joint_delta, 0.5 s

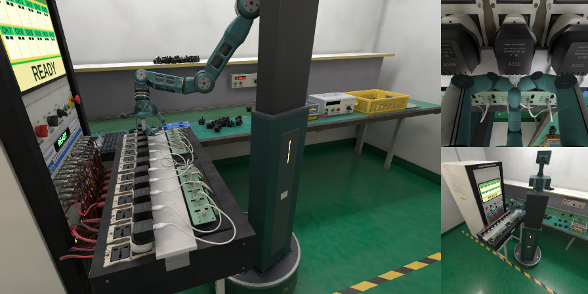R joints -55 27 74 36 -100 116, 278 372 166, -8 -20 -98, 64 -76 11, 5, tips 0 -13 137, 11 7 138, -6 3 134. Torso joints 791. Base. Camera -684 745 540, 72 -56 -41, -62 -79 -2

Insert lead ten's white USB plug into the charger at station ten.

R502486524501497501498t500502499i497498497m499501502 B500500500
